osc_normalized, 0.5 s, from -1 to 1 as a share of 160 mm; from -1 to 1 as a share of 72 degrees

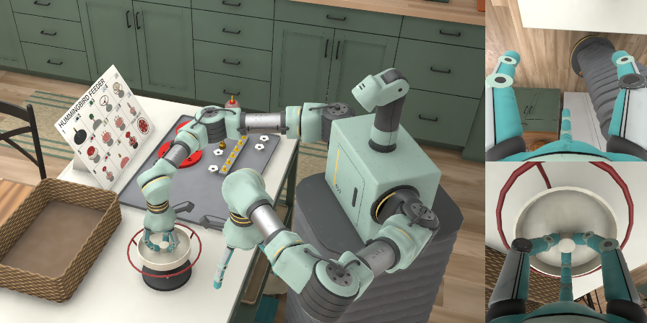R 578 -158 118, -3 2 -100, 39 92 1, 24, tips 0 -19 146, 17 10 145, -17 10 146. L 429 144 324, 0 0 -100, 0 -100 0, 142, tips 0 82 147, 71 -41 147, -71 -41 147. Base. Camera 690 1013 1362, -22 -75 -63, -96 27 1

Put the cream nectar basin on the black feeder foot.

[0.001, 0.000, 0.012, -0.008, -0.011, 0.037, 0.55, 0.000, -0.113, 0.037, 0.138, 0.075, 0.063, -0.131, 0.082, 0.057, 0.000, 0.000, 0.000, 0.000, 0.000, 0.000, -1.00, 0.000, 0.000, 0.000, 0.000, 0.000, 0.000, 0.000, 0.000, 0.000, 0.000, 0.000, 0.000]
